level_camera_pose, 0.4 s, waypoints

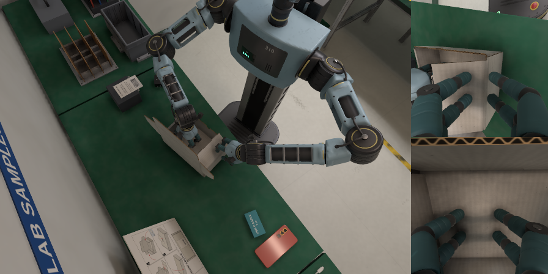R -52 1084 469, 0 100 0, 74 0 -67, 40, tips 19 -29 131, 19 28 131, -19 28 131, -19 -29 131. L 98 998 380, -39 85 36, 63 53 -57, 23, tips 19 20 131, 19 -19 131, -19 -18 131, -19 20 131. Base. Camera 1102, 2 91 40, 100 -2 0
R487771367500600500574500433040t500500500i500500500m500500500r500500500 L524750345461585536563553443023t500500500i500500500m500500500r500500500 B500500500

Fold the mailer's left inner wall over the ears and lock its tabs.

R487773368500600500574500432042t499499501i500501500m500501500 L522755347484598515572522434026i500497501m500497501
